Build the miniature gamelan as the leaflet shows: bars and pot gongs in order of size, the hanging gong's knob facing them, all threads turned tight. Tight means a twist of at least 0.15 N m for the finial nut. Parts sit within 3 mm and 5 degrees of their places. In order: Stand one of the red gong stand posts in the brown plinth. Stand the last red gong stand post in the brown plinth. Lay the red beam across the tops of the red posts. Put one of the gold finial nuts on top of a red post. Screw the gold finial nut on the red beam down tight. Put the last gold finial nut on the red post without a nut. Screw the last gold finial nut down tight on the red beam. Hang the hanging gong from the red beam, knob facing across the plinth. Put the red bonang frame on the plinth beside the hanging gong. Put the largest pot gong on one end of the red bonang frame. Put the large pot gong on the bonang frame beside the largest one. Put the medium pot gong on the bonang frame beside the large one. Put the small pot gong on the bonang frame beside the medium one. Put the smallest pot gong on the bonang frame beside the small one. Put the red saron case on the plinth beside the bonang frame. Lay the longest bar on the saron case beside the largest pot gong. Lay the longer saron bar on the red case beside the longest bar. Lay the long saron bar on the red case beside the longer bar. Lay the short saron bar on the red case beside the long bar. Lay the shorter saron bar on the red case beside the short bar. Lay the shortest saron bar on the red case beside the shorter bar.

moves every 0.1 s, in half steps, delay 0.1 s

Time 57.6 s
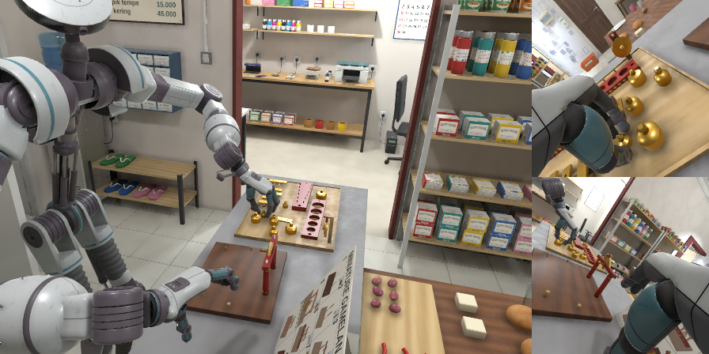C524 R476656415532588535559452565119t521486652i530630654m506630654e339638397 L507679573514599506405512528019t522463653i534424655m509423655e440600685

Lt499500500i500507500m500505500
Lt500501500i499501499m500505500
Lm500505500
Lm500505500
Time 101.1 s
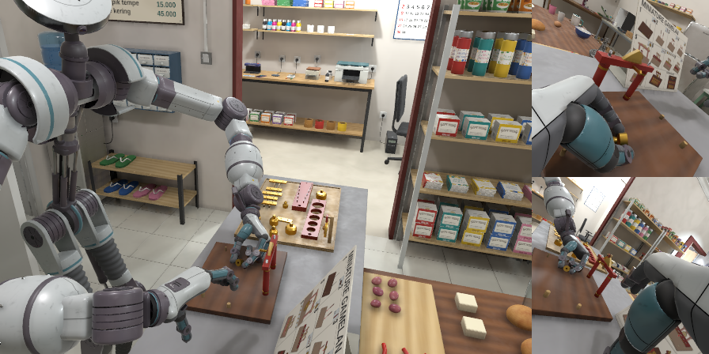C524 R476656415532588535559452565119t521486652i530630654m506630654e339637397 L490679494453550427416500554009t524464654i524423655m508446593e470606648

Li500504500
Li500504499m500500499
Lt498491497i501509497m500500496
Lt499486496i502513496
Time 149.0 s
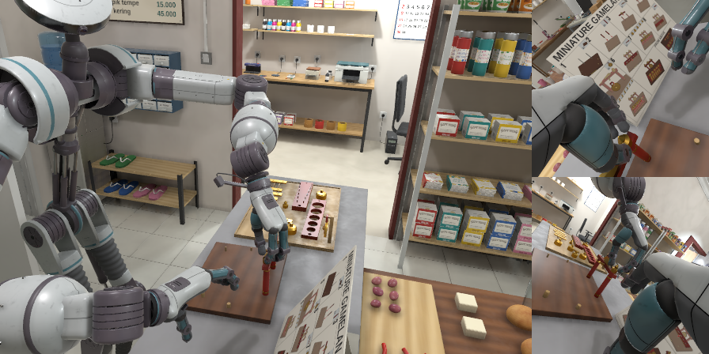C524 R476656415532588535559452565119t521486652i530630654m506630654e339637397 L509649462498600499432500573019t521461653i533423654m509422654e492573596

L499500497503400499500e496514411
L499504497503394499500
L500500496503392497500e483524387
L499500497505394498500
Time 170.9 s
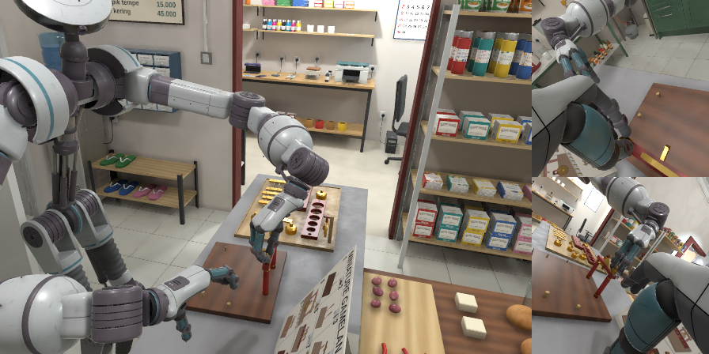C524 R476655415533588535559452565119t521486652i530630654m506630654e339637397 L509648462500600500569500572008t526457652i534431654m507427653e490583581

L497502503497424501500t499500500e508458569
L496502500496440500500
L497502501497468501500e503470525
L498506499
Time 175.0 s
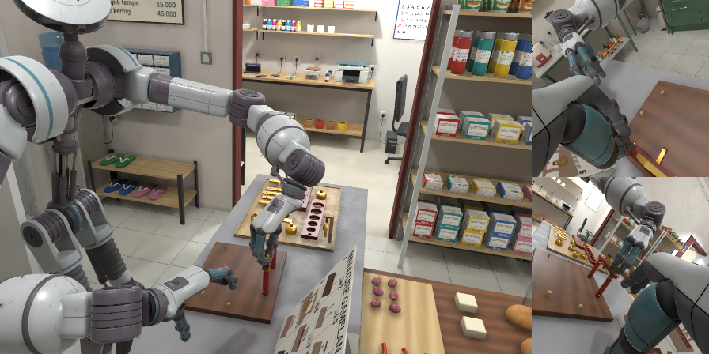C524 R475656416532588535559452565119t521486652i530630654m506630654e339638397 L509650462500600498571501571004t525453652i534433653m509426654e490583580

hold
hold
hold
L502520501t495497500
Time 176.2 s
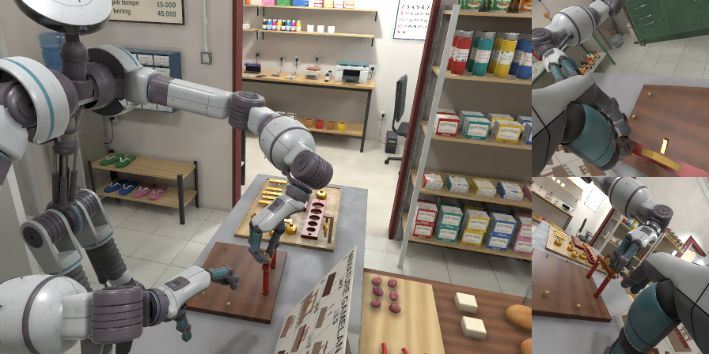C524 R476655415533588535559452565119t521486652i530630654m506630654e339637397 L509649462500600500572500569009t528456652i534428654m508425654e491581582

L497504503497418501500t498503501i500496501e509456578
L497502501496428500500t496503501i500496501m500499501
L496504499496438500500t495503501i500496500m501499501e503446542
L498508499497444501500t496502501
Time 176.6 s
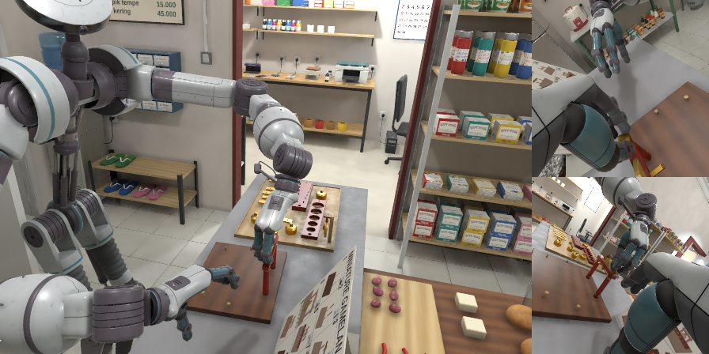C524 R476655415533588535559452565119t521486652i530630654m506630654e339637397 L509648462500600500528500596015t526459652i534425655m508423654e492573593

L500502500498448499500
L497504503498468499500t499501500
L497502501498488499500t499501500
hold
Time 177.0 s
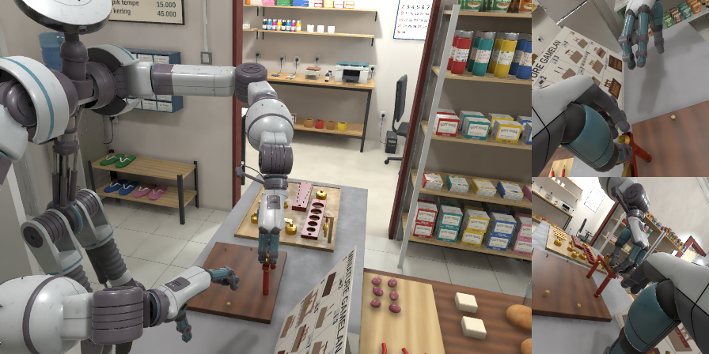C524 R476655415533588535559452565119t521486652i530630654m506630654e339637397 L509649462500600500493500600018t522461653i534423654m509422655e492562596

hold
L500504500
hold
hold
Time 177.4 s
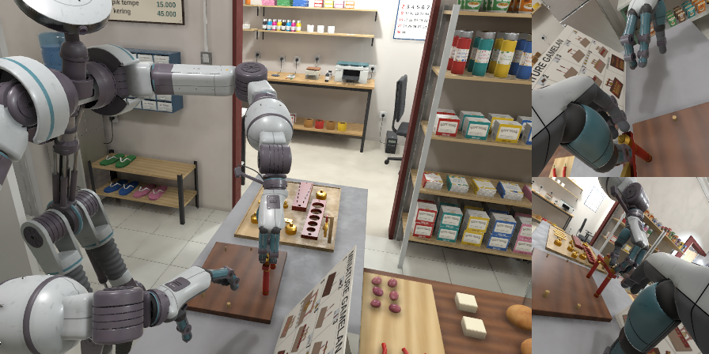C524 R476655415533588535559452565119t521486652i530630654m506630654e339637397 L509649462500600499492501600019t522462653i534423654m509422655e492562596

L500504500
L500506500
hold
hold
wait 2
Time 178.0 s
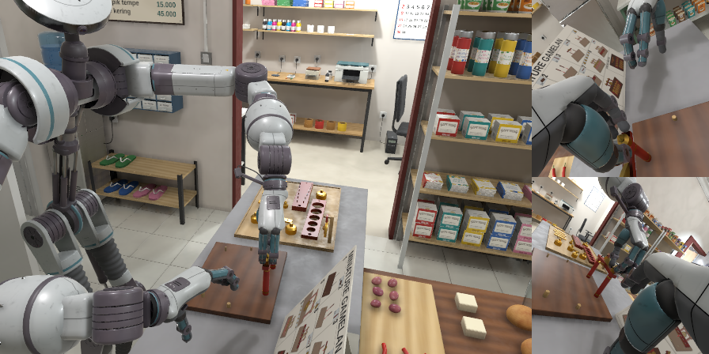C524 R476656415532588535559452565119t521486652i530630654m506630654e339637397 L509649462500600499492501600019t522462653i534423654m509422655e492562596

Lt500499500m500502500
Lt500495500i500504500m500505500
Lm500505500
Lt500495500i500504500m500505500
Lt500496500i500504500m500506500
Lt500496500i500504501
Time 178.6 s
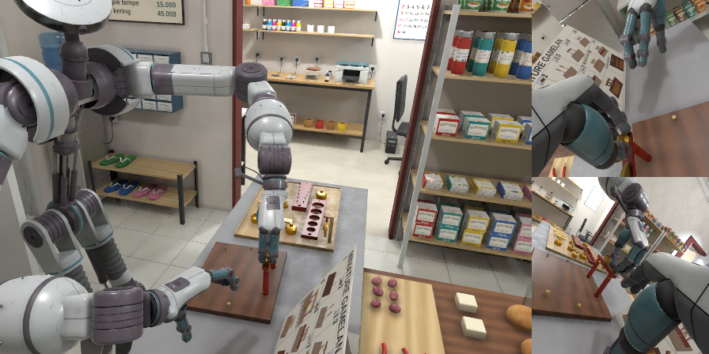C524 R476656415532588535559452565119t521486652i530630654m506630654e339637397 L509649462500600499492501600010t522457653i534426654m509427655e492562596

Lt500501500i500504500m500501499
Li499505500
Lt500495499i499503499m499505498
Lt501484495i498507497m499510496
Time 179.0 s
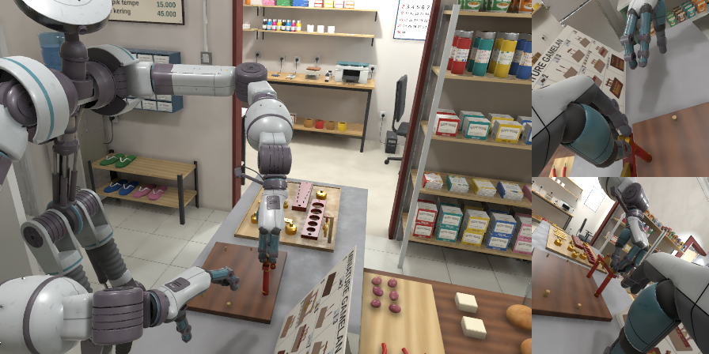C524 R476656415532588535559452565119t521486652i530630654m506630654e339637397 L509649462500600499492501600007t522457654i534431655m509428655e492562596

Lt502475491i498511495m499514494
Lt503471488i497512495m499516492
Lm499517492
L497508501t503473489
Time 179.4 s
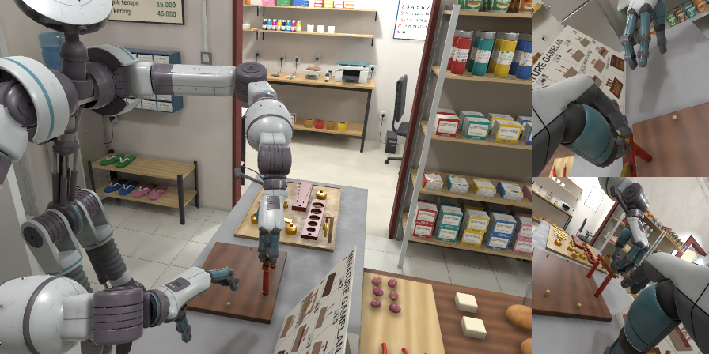C524 R476656415532588535559452565119t521486652i530630654m506630654e339637397 L509649462500600499492501600003t522454653i533433654m509428655e492562596

L497516501m498516492
L497526501
L497536501e502510490
L499544502e502512488
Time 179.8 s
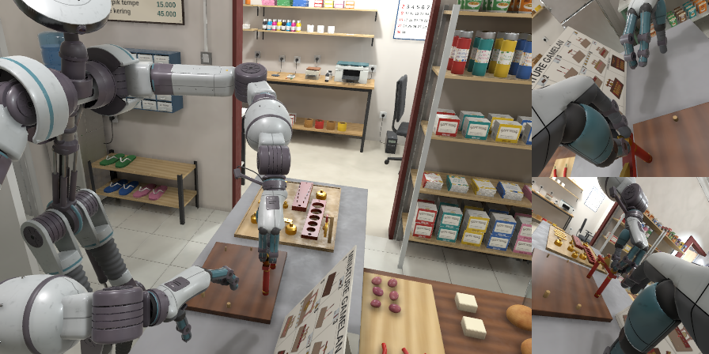C524 R475656415532588535559452565119t521486652i530630654m506630654e339637397 L509650462501600498492502600002t521454653i533433654m508429655e492563596

L499550502e502520490
L499550502e501522492
Le501522492
hold
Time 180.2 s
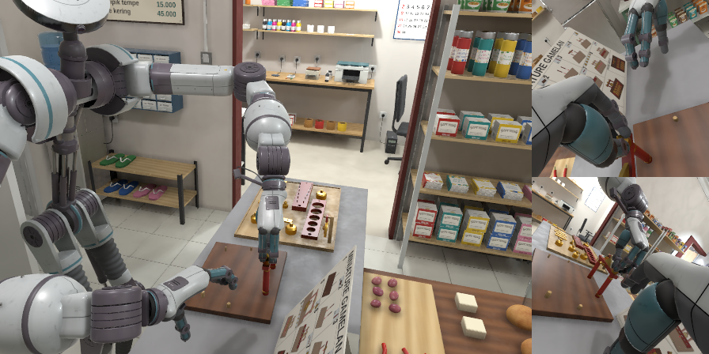C524 R475656416532588535559452565119t521486652i530630654m506630654e339637397 L509650462501600497492503600002t521454653i533433654m508429654e492562596

hold
L499550502507522503500e501566496
L500550500506544502500e497610497
L501550503505556504500e492616486
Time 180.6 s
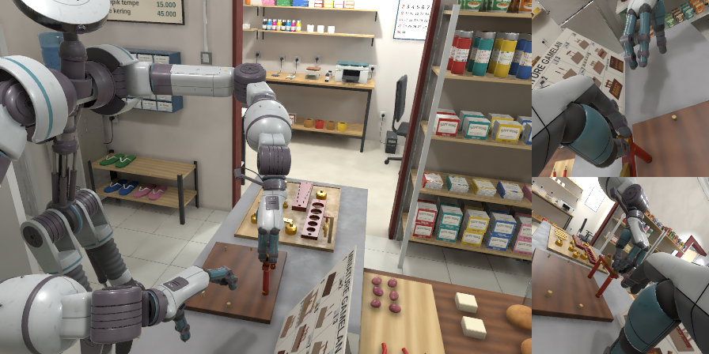C524 R475656416532588535559452565119t521486652i530630654m506630654e339638397 L509650462501600498498502600002t521454653i533433654m508430654e492566596

L499550502506564502500e488592463
L497550501506570502500e489568444
L497550501504574501500t499477491i499510496m500511495e490550432
L497550501504564501500t498481494i499509497m501508497
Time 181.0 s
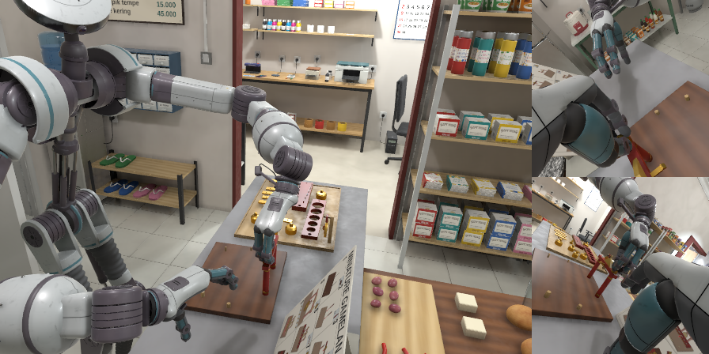C524 R475656415532588535559452565119t521486652i530630654m506630654e339638397 L509650462500600498547502588000t527453653i533431654m507434653e491584587

L497550503504536500500t496485495i499507498m501505498
hold
L496550505504504500500t495484495i498508498
Lt495483494i498509497m500504498
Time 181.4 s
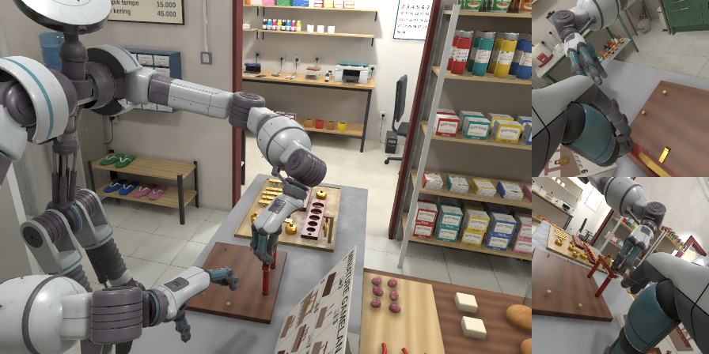C524 R475656415532588535559452565119t521486652i530630654m506630654e339638397 L510650461500600498565502576000t529453652i534431654m508436653e490585582

hold
L496550505504508501500t495481493m500505497
L496548505504520501500
L497548503503530499500t495479492i498510496m501506497
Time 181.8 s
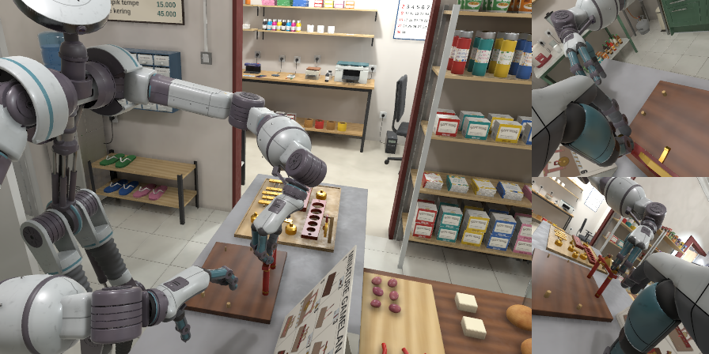C524 R475656415532588535559452565119t521486652i530630654m506630654e339638397 L510650461499600498567502574000t529453652i534431654m507436652e490585581

L497548503503536499500
L496548505503532499500t495478492i497512496
hold
Lt494477491m500506496
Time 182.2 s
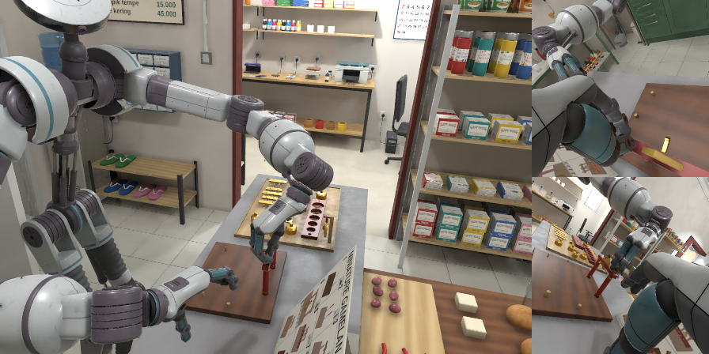C524 R475656415532588535559452565119t521486652i530630654m506630654e339637397 L510650461499600498581502559000t531452652i534430654m508438652e489586574

Lt494476490i497514495
hold
L495542507t497477491i497513495m500505496
L497528507t494489496i498505498m500497499e501502503
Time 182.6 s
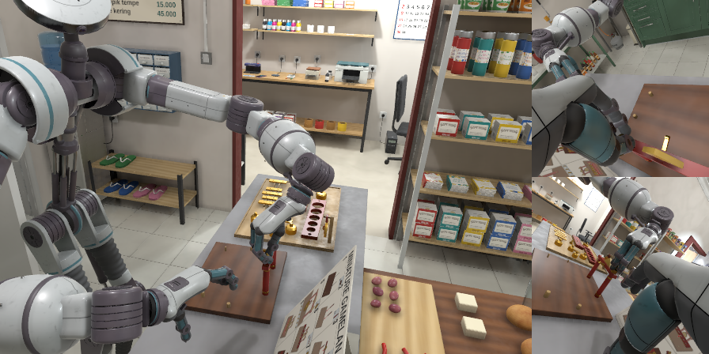C524 R475656415532588535559452565119t521486652i530630654m506630654e339637397 L510650461499600498582502557000t532452652i534430654m508438652e489586573

L497514507t491505500i500495500m501489501
L496506505t490512501i500490500m501484502
L494502504t489514502i500490501m502482504
L494502504t494511501i500491501m502482504
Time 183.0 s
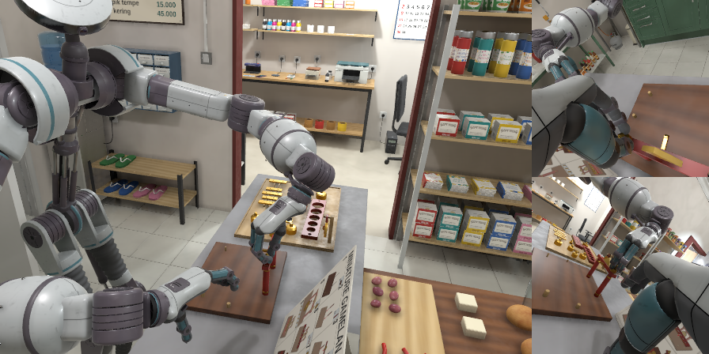C524 R476656415532588535559452565119t521486652i530630654m506630654e339638397 L510650461499600499582501557007t525456652i534426654m508432651e489584574

L497494503t498504500i500497500m501494501
L498478499t501500500i500501500m500501500
L502464507
L505454527499498502500t501499500e509474533
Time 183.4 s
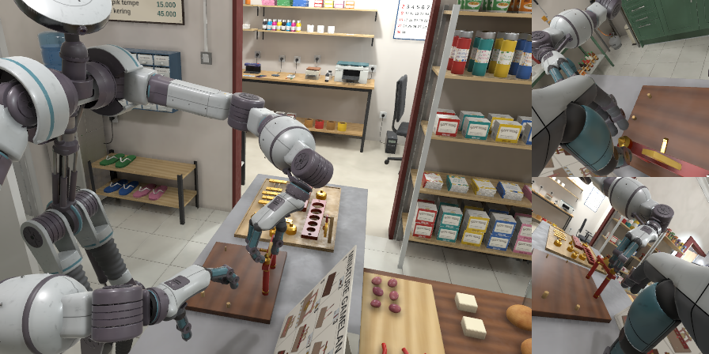C524 R476655415533588535558452565119t521486652i530630654m506630654e339637397 L509647462500600499582500557027t520465653i534418654m510418655e490583575

L509460555499492502500e510478564
L512482586497488501500e508494597
L515506606497486503500e503510617
L516524611497484503500e495518620
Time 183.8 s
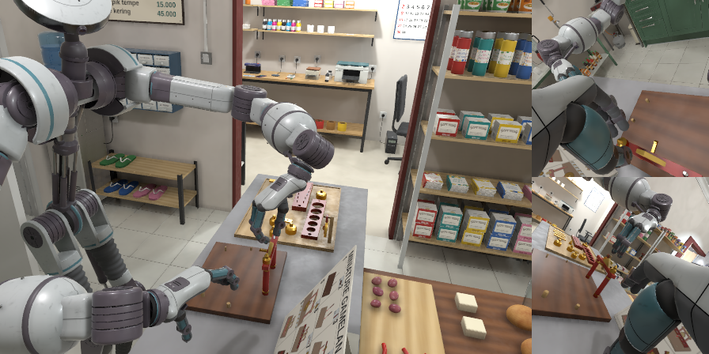C524 R476655415533588536558452565119t521486652i530630654m506630654e339637397 L511638472501600498580501561024t521464653i533420655m509420655e492578588

L516530609497484503500e487518617
L515530606497484503500e481516612
L513534606497484503500e476518608
L515532606497484503500e471518604
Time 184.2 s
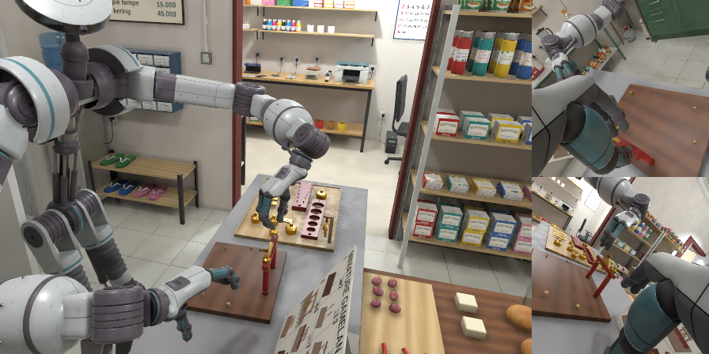C524 R476655415533588535559452565119t521486652i530630654m506630654e339637397 L515642496500600495572503570024t521464653i533420655m509420655e489581614

L514534608497484503500e468516601
L514532608497486501500e463512597
L515532606496486500500e460510594
L515530606496484500500e457508591
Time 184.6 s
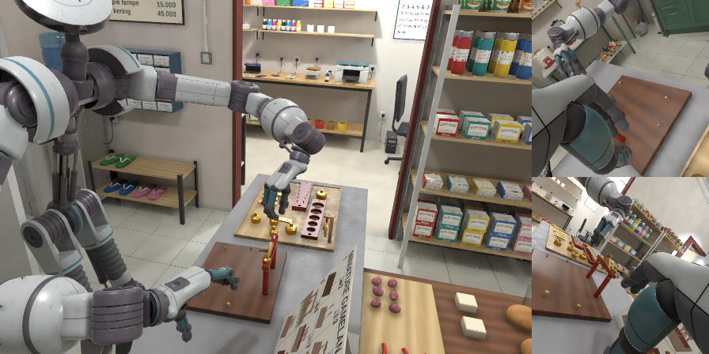C524 R476655415533588535559452565119t521486652i530630654m506630654e339637397 L518649519500600493563506578024t521464653i533420655m509420655e482584636

L513532606497484501500e455508585
L515530606497484501500e452506580
L515528606497484501500e450504575
L513532608497484501500e448504570
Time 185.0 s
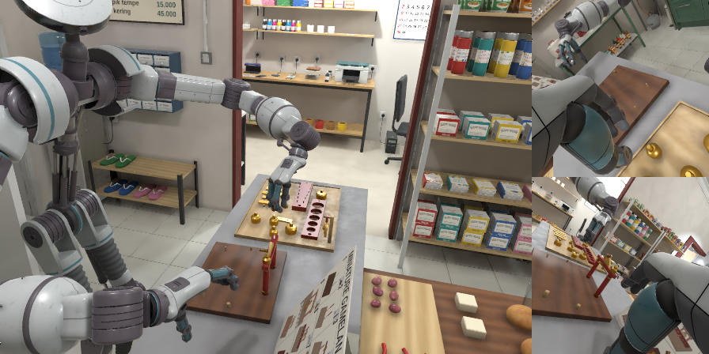C524 R476655415533588535559452565119t521486652i530630654m506630654e339638397 L521654542501599490553508584024t521464653i533420655m509420655e473585656

L515532606496486499500e449500566
L515530606496486499500e449498562
L513532606498484499500e450500558
L515530606498484499500e450498552
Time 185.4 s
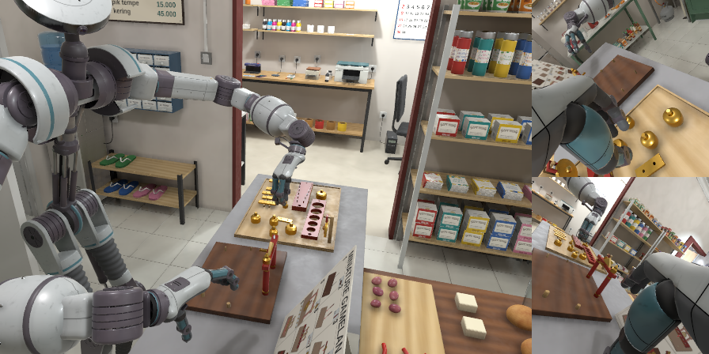C524 R476656415532588535559452565119t521486652i530630654m506630654e339637397 L525661565503599487543510590024t521464653i533420655m509420655e461586670

L513534601497484501500e455500545
L512532592496486499500e460498538
L508538576498488499500
L509532550
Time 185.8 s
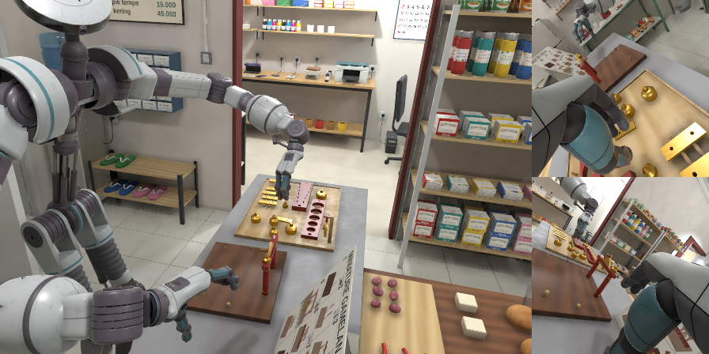C524 R476656415532588535559452565119t521486652i530630654m506630654e339637397 L528668589505599485531513594024t521464653i533420655m509420655e450585682

L505530527500496500500
L502516511
hold
hold
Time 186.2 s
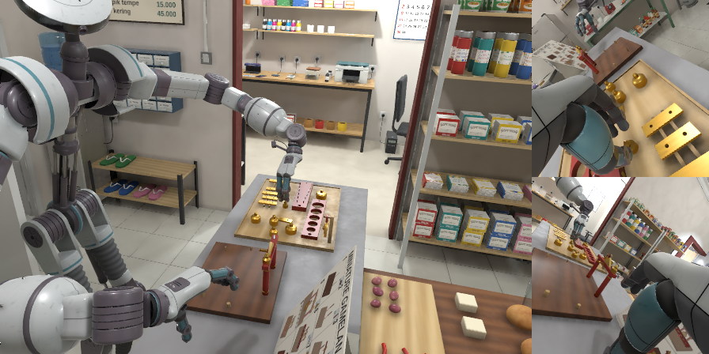C524 R476656415532588535559452565119t521486652i530630654m506630654e339637397 L529673595506599484529513595024t521464653i533420655m509420655e449587683

hold
hold
hold
L501500498
hold
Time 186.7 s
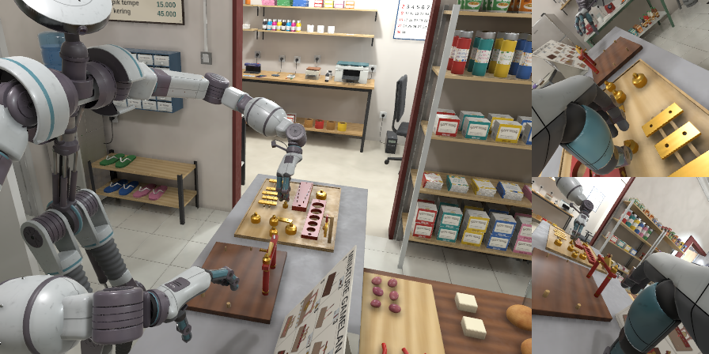C524 R476656415532588535559452565119t521486652i530630654m506630654e339637397 L529672595506599485529513595024t521464653i533420655m509420655e449586683

hold
hold
L501518496
L504534495
L503534497
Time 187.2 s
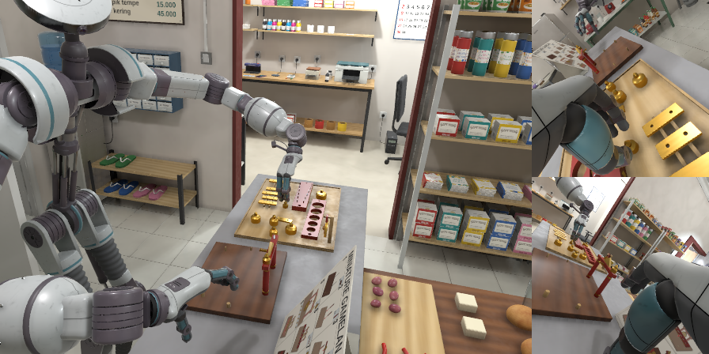C524 R476656415532588535559452565119t521486652i530630654m506630654e339637397 L529675594506599485529513595024t521464653i533420655m509420655e450588681

L501520498501500498500
L498510499
hold
hold
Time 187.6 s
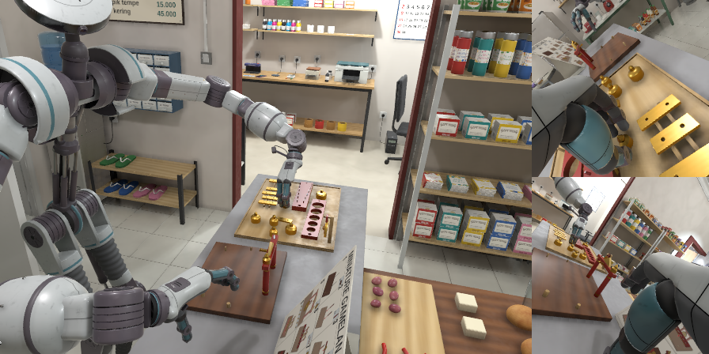C524 R476656415532588535559452565119t521486652i530630654m506630654e339637397 L530679594506599485529513595024t521464653i533420655m509420655e450589681

hold
Lt500499500i500502500m500502500
Lt500496500i500505500m500505500
Li500505500m500505500
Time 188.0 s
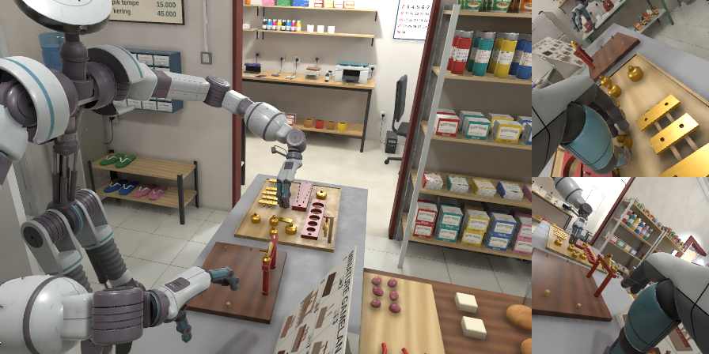C524 R476656415532588535559452565119t521486652i530630654m506630654e339637397 L530679594507599485529513595024t521464653i533420655m509420655e450589681

Lt500496500i500505500m500505500
Lt500496500i500505500m500505500
Lt500496500i500505500m500505500
Lt500496500
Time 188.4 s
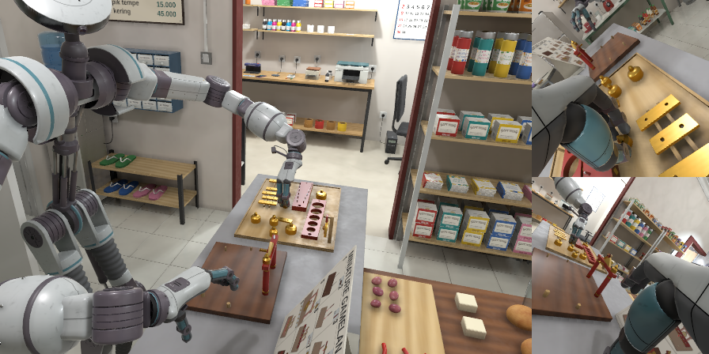C524 R476656415532588535559452565119t521486652i530630654m506630654e339637397 L530679594507599485529513595013t522460653i534427655m509427655e450589681

Lt500495499i499503499m499502499
Lt500495498
L500496500t500493498i500504499m500504498
L500490500i500504499
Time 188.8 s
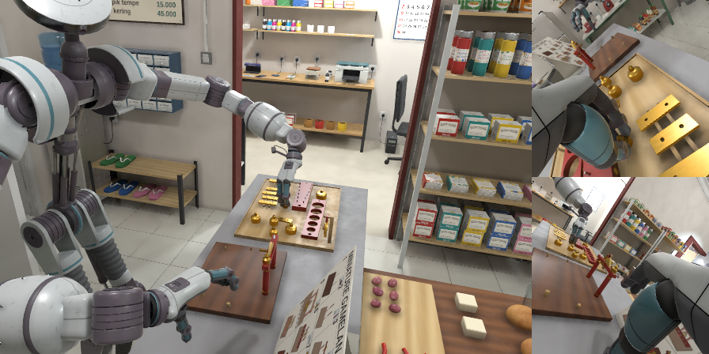C524 R476656415532588535559452565119t521486652i530630654m506630654e339637397 L530678594507599485529513595007t521457653i533429654m509429654e450589681

L500480500
L500472500t500495499m499504499
L500472500t501494498i499503499m499505498e500484504
L500476500
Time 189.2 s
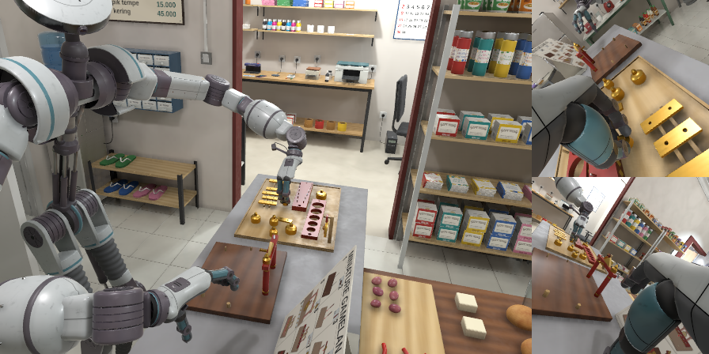C524 R476656415532588535559452565119t521486652i530630654m506630654e339637397 L530674594507599485529513595005t521455653i534431654m509430654e449588682

L502486501t501495499m500503499
Lt500496499
L500500500
Li500502499
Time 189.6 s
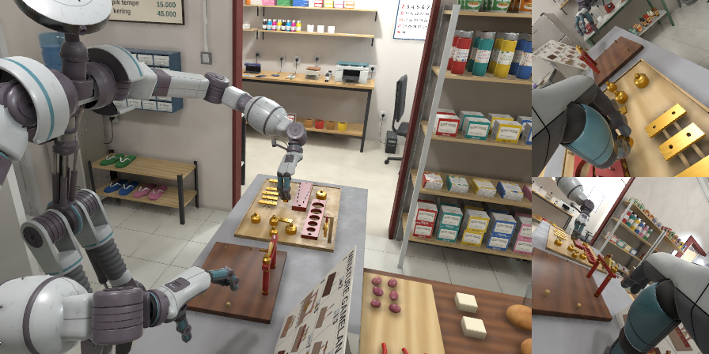C524 R476656415532588535559452565119t521486652i530630654m506630654e339637397 L530671594507599485529512595004t522455653i533431654m509431655e449586683

Lt500497500m500502499
Li500502500
L498494493500494500500
L497482480500484500500t500498499
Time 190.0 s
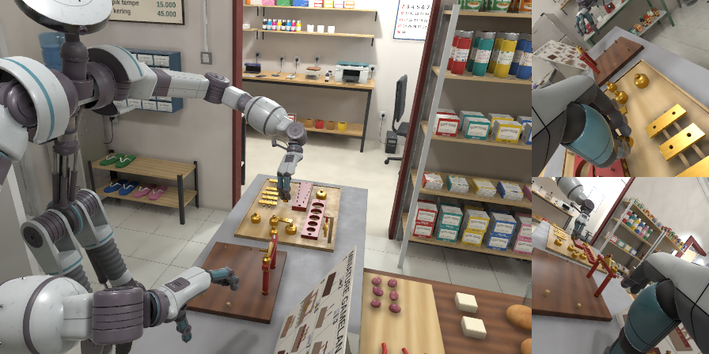C524 R476656415532588535559452565119t521486652i530630654m506630654e339638397 L530671594507599485528512595004t522455653i534431655m509430655e449586683

L496476466500476500500
L493476457500468500500t500499499i499501499m500502499
L491478451498464499500m500501499
L491480450498462499500t500499500
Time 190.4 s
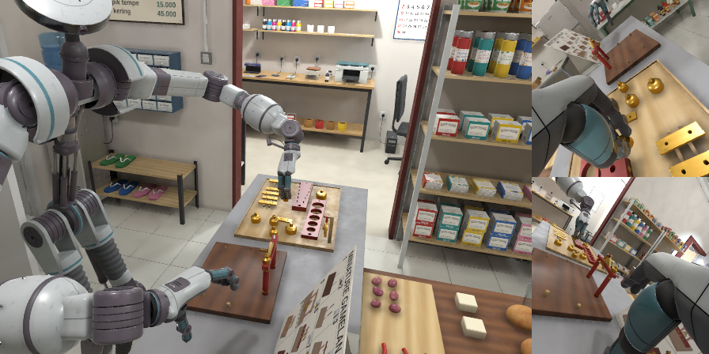C524 R476656415532588535559452565119t521486652i530630654m506630654e339638397 L529667586509599487509512599005t522456653i534431654m509431655e446583686

L491484450500462500500t500497500i500501500
L492484448501462498500t500495499i500502500m500503499e501478503
L492484448499464497500e504478500
L491484450498464499500t500496499
